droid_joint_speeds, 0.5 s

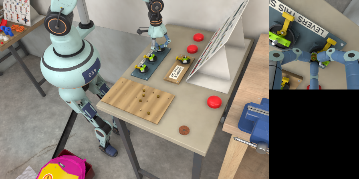R joints -33 30 115 -8 29 -49, 358 242 31, 0 0 -100, 3 100 0, 14, tips 0 -15 132, 13 7 132, -12 7 132. Torso joints 287. Base. Camera 820 -603 744, -44 54 -72, 86 49 -16

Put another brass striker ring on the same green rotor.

[0.00, -0.04, 0.00, 0.01, 0.04, -0.01, 0.87, 0.000, -0.002, 0.002, 0.002, 0.001, 0.002, -0.002, 0.002, 0.002, 0.000, 0.000, 0.000, 0.000]
